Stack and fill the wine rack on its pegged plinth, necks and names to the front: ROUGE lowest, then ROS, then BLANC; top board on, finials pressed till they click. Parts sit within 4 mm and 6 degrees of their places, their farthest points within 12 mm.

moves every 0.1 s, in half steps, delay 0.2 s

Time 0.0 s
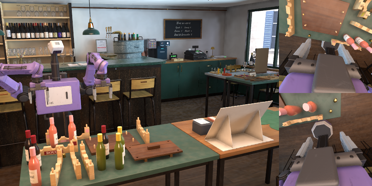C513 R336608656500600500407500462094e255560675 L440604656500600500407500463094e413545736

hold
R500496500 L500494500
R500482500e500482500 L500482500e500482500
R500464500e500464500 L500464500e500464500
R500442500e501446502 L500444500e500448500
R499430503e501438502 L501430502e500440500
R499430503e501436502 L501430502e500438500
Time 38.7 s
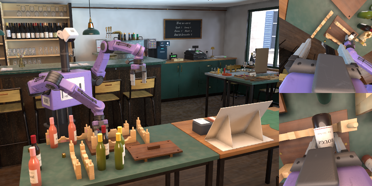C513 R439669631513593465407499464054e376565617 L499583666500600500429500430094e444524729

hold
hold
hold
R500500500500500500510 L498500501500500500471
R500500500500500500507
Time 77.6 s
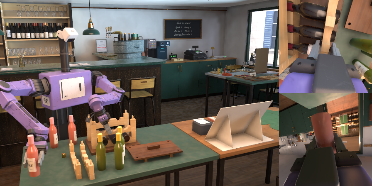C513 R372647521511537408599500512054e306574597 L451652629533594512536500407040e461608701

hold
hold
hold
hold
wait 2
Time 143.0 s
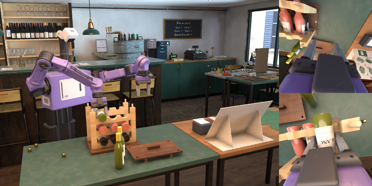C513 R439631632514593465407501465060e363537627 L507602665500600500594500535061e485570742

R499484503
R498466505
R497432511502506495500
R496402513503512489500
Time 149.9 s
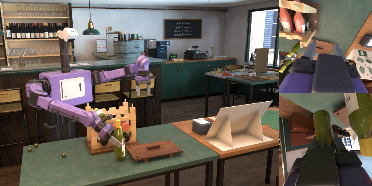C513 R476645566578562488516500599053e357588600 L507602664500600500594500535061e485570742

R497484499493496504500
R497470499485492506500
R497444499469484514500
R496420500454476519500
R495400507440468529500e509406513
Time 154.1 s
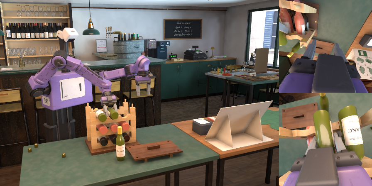C513 R455630639522578442407500464053e378538647 L507602665500600500594500535061e485570742

hold
hold
hold
R498500501500500500510
R498500501500500500507
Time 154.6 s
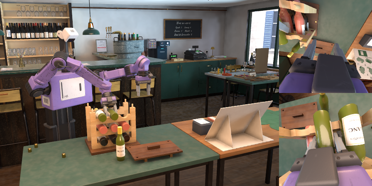C513 R455631639523579443407500464053e379539645 L507602665500600500594500535061e485570742

hold
hold
R499492503
R499478507
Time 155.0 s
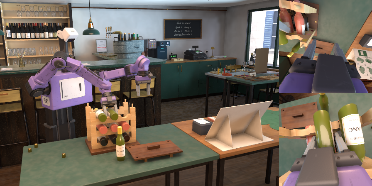C513 R455631639523579443407500464060e379539645 L507602665500600500594500535061e485570742

R496452509503500496500
R491426509504504491500
R490408494512508480500
R491402469523516466500
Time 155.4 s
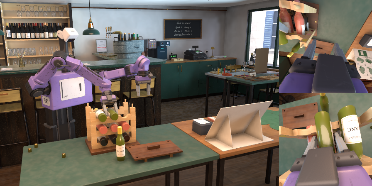C513 R455626640523579443407502464060e376537645 L507602665500600500594500535061e485570742

R492412437533522451500
R497426407546528440500
R499442386555534433500
R500458374564536433500
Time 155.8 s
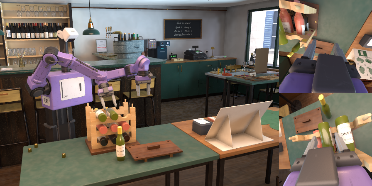C513 R454612634535580451407525475060e363531635 L507602665500600500594500535061e485570742

R499474368568536436500
R499488368573536440500
R499506372576534443500
R498528384581534447500
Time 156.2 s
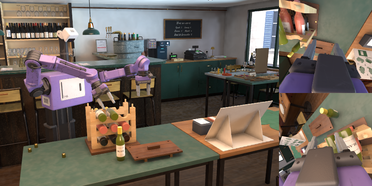C513 R454607615555578470419558505060e346539614 L507602665500600500594500535061e485570742

R499554399583532452500
R500582417588530457500
R501604432591526462500
R501618441593524466500
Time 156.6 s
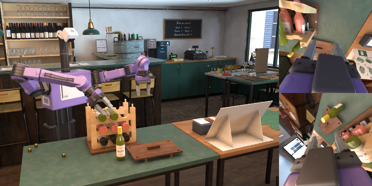C513 R454613600571570492439566545060e333556600 L506602664500600500594500535061e485570742

R500624444594522472500
R498626445595520475500
R497624447595516480500
R495618451590512483500
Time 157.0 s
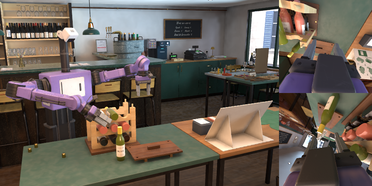C513 R455630592581557514455544578060e329581594 L507602665500600500594500535061e485570742

R497600459579508486500
R496578471562504490500
R497552481542502494500
R498528492523502497500
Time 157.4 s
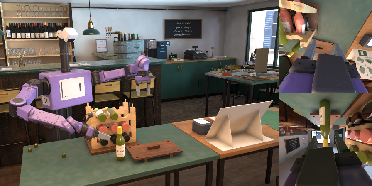C513 R454646585585542531462509592060e331602595 L507602664500600500594500535061e485570742

hold
hold
hold
R500500500
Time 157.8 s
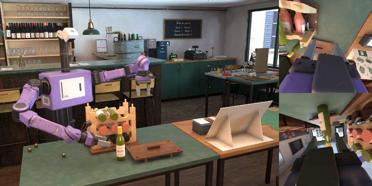C513 R454650584586537535463501593060e332606596 L507602665500600500594500535061e485570742

hold
R506504503500500500520
R517512507
R538524516
R560538525
R578550534
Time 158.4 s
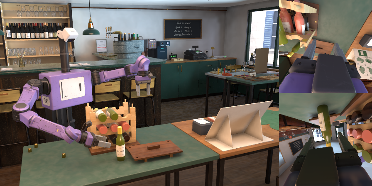C513 R455650584586537535463500593080e334607597 L506602665500600500594500535061e485570742

R587556538501500502500
R585556537
R576548533
R560538525500500500500
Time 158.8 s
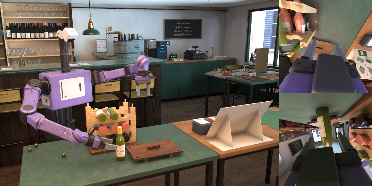C513 R466657589586537535462500593080e347612601 L507602665500600500594500535061e485570742

R544528520
R529520512
hold
hold
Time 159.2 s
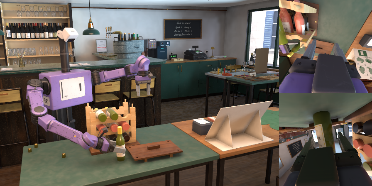C513 R475663593586537536462499592080e356615606 L507602665500600500594500535061e485570742

hold
hold
hold
R501498502500500500460
R501498502500500500460
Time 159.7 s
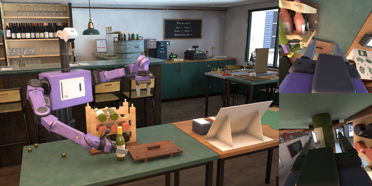C513 R476664593586537535462500593080e357615607 L507602665500600500594500535061e485570742

R500498500500500500460
R499500498500500500490
R499490498500500500490
R499474498500500500490
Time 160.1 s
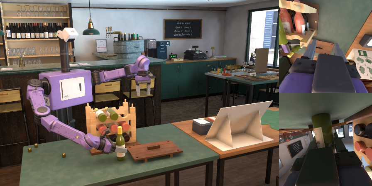C513 R476664593586537535462500592054e357615607 L507602665500600500594500535061e485570742

R500446500
R498410501e475452465
R496394502e470442464
R496398502e475444468
R496426502e482456478
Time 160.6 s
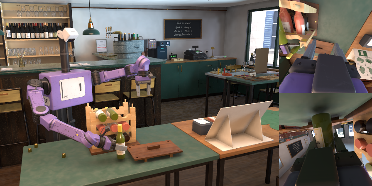C513 R477657593586538535462499593054e354610603 L507602664500600500594500535061e485570742

R498456501e494478488
Re495488494
hold
hold
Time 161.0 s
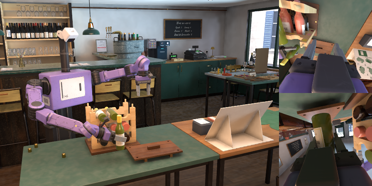C513 R476646593586538535462500593054e352605601 L507602664500600500594500535061e485570742

hold
hold
R498488505491498500500
R496478509481494498500
R494458519461490498500
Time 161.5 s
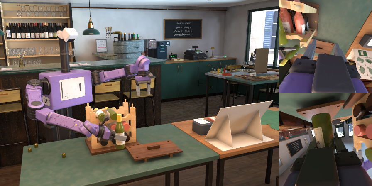C513 R476646593586538535462500593054e352605600 L507602664500600500594500535061e485570742

R489440526443482498500
R486420534426476500500
R483408540415470501500
R480402544410464504500
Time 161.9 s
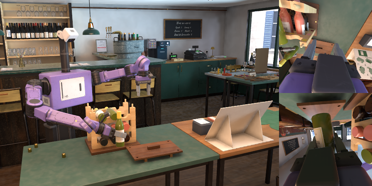C513 R476640595584543532457518589054e349597598 L507602664500600500594500535061e485570742

R480398544406460506500
R480398544408456509500
R478398545409452511500e506366524
R477406550411450515500e509376531
